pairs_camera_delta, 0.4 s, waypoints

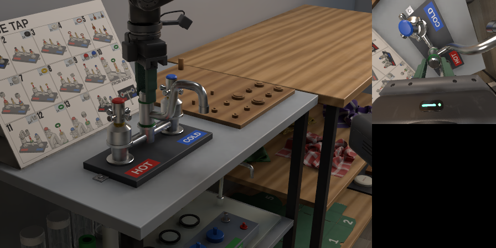R -83 -65 1174, -1 92 40, 47 36 -81, 36. Base. Camera 546, 1 -92 -40

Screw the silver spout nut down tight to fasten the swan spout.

position x=+0 y=+0 z=+0 rotation rx=-0.1 ry=-14.1 rz=-6.2 grip=-36 | base forward=+0 left=+0 turn_left=+0.0
